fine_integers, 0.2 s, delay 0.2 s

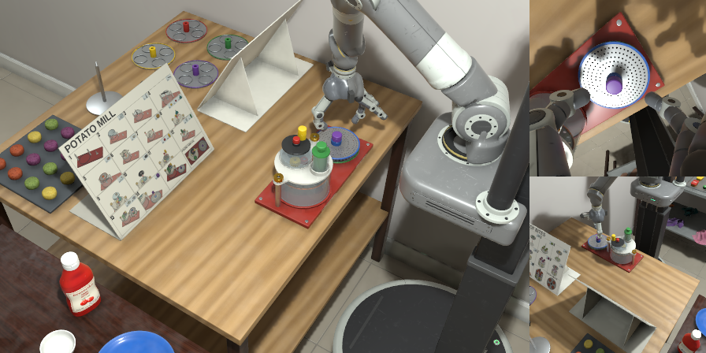R 455 -132 116, -1 -1 -100, -63 -77 1, 76, tips 0 -50 173, 30 125 156, 0 49 176, -30 124 157. Camera -149 1188 1373, 38 -58 -72, -84 -55 0
45473,-13154,11591,29472,-10539,-122,7572,0,-5029,17274,3034,12518,15650,0,4873,17576,-3034,12436,15709

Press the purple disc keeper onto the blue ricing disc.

45510,-14267,16351,29470,-10536,-176,8909,0,-5766,17567,3034,12522,15615,0,5509,17778,-3034,12414,15713
